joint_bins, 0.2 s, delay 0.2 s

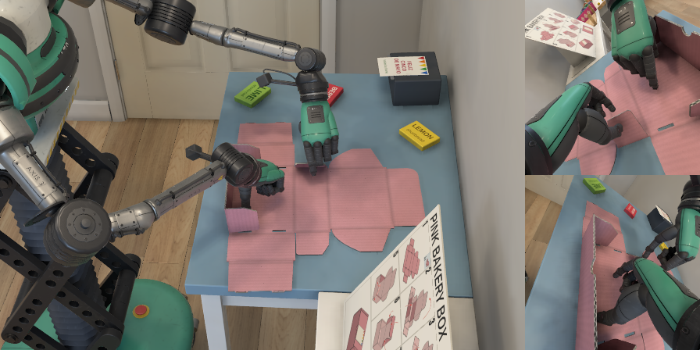R joints 44 34 -66 91 64 -49 -21, 453 -29 867, 0 0 -100, 41 91 0, 50, tips 16 3 125, 14 93 126, 6 44 73, -10 40 65, -21 40 59. L joints 51 14 -43 52 75 -69 -68, 564 56 897, 3 -5 -100, -15 99 -6, 14, tips 15 -27 124, 15 -69 125, 6 -43 74, -10 -40 66, -22 -39 60. Torso joints 368. Base. Camera 623 -1270 2080, -9 73 -67, 100 8 -5

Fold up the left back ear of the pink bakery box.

128 128 128 127 129 128 127 144 128 128 128 128 128 128 128 128 128 128 128 128 128 128 128 120 134 128 138 124 140 119 44 128 128 128 128 128 128 128 128 128 128 128 128 128 128 128 128 128 128 128
